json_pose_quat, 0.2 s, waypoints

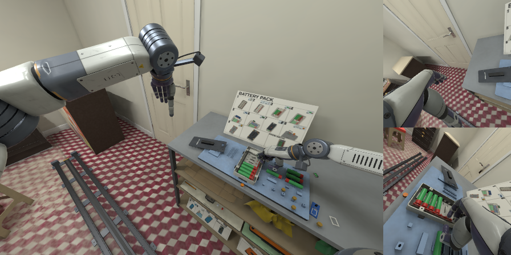R 439 -454 53, 6 3 -100, 87 49 7, 9, tips 17 30 107, 18 65 108, 6 43 74, -10 40 66, -21 39 60. L 589 -39 341, 0 0 -100, -100 0 0, 96, tips 15 12 123, 21 -106 124, 4 -106 125, -13 -107 122, -28 -104 102. Base. Camera 135 -20 559, 79 -18 -58, -23 -97 0
{"right": {"position": [0.439, -0.454, 0.053], "rotation": [0.019, 0.504, 0.863, 0.029], "gripper": 0.009, "thumb": [0.017, 0.030, 0.107], "index": [0.018, 0.065, 0.108], "middle": [0.006, 0.043, 0.074], "ring": [-0.010, 0.040, 0.066], "little": [-0.021, 0.039, 0.060]}, "left": {"position": [0.589, -0.039, 0.341], "rotation": [0.000, 0.707, -0.707, 0.000], "gripper": 0.096, "thumb": [0.015, 0.012, 0.123], "index": [0.021, -0.106, 0.124], "middle": [0.004, -0.106, 0.125], "ring": [-0.013, -0.107, 0.122], "little": [-0.028, -0.104, 0.102]}, "base": [0.000, 0.000, 0.000]}

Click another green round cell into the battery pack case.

{"right": {"position": [0.428, -0.464, 0.053], "rotation": [0.018, 0.673, 0.739, 0.021], "thumb": [0.017, 0.030, 0.106], "index": [0.017, 0.064, 0.108], "little": [-0.021, 0.039, 0.059]}, "left": {"position": [0.589, -0.040, 0.341]}, "base": [0.000, 0.000, -0.001]}
